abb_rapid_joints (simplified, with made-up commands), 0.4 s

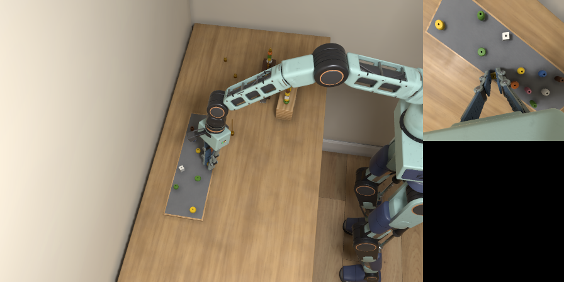R joints -9 64 -1 62 12 47 -49, 698 134 30, 12 14 -98, 77 -63 0, 15. Torso joints 439. Base. Camera 483 1000 1468, 13 -55 -83, -98 -18 -3
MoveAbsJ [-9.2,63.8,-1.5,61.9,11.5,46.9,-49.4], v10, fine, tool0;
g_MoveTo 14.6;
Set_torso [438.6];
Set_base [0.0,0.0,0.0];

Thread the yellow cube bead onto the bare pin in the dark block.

MoveAbsJ [-6.6,55.4,-2.3,69.8,12.0,47.2,-48.0], v200, fine, tool0;
g_MoveTo 12.0;
